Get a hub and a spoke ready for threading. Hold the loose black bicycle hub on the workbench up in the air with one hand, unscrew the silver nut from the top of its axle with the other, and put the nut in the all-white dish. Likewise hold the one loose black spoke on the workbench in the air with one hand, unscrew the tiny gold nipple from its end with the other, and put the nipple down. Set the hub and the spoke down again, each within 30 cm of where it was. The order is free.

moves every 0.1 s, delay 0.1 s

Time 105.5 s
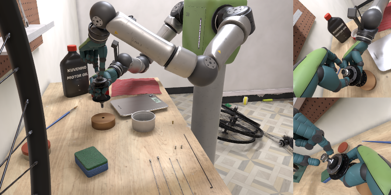C522 R461585465518527405403518486002t515537623i523552624m507556624r490543555l478541551e494594593 L461565467501600503553502415015t515473624i515431626m506456574r490460566l479461560e544557438

hold
L500500499
L497501494501500499500
L495501489
L497501488
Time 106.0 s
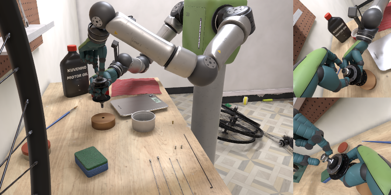C522 R461585465518527405403518486002t515537623i523552624m507556624r490543555l478541551e494594593 L461566466501600503553502415014t515473624i515432626m506456574r490460566l479461560e544557438

L502500488
L507500490i500501500
L509500493
L510500497
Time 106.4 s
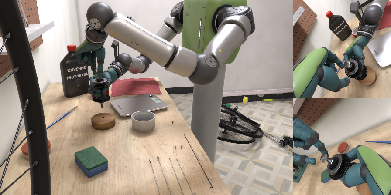C522 R461585465518527405403518486002t515537623i523552624m507556624r490543555l478541551e494594593 L461566461501600504553502415014t515473624i515432626m506456574r490460566l479461560e544556437

L511500501
L510500505
L507500509i500499500
L503500511i500498500
